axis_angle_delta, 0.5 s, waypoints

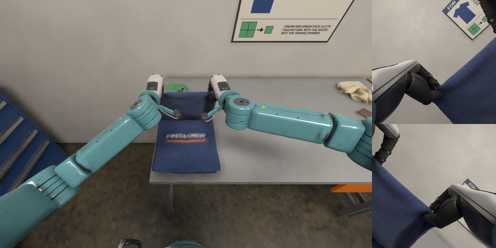R 619 -98 1076, 64 9 -77, 76 10 64, 1, tips 20 30 124, 21 48 125, 4 44 124. L 620 100 1077, 64 2 -76, -76 -3 -64, 2, tips 11 -30 124, 21 -46 124, 3 -49 127. Base. Head 0 49. Camera 118 0 1455, 66 0 -75, 0 -100 0

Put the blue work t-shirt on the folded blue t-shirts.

right position: -14.5 0.0 -12.8; rotation: 0.13 -0.99 0.01 8.4; gripper: 0.0; thumb: 0.0 4.0 -1.9; index: -0.4 -2.6 -1.5; middle: 0.1 -1.0 -0.7
left position: -14.5 0.1 -12.8; rotation: 0.05 -1.00 0.01 8.5; gripper: 0.0; thumb: 0.9 -4.1 -1.9; index: -0.4 2.4 -1.4; middle: 0.2 1.6 -1.0
base: 0.0 0.0 0.0
